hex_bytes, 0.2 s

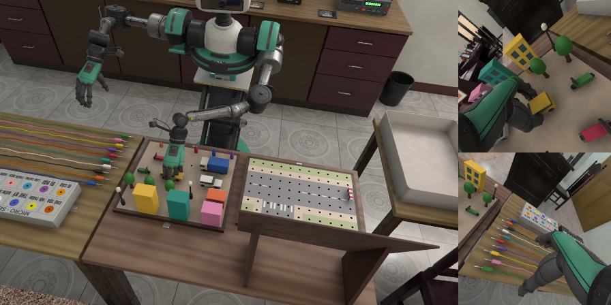R -491 767 994, 0 100 -1, -37 -1 -93, 96, tips 15 -12 123, 21 106 124, 4 106 125, -13 107 122, -28 104 102. L -178 944 752, -1 100 -1, 18 1 98, 30, tips 15 -24 124, 23 -70 125, 6 -69 125, -10 -40 61, -21 -39 55. Base. Camera 1790, 4 73 68, 100 -5 0

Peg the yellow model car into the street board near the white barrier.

8008008008008008000008008008008008008008008008008008008008008008007DF80371B800800800D577F77F37FC8008008008008008008018017F07F77FF7F0800800800
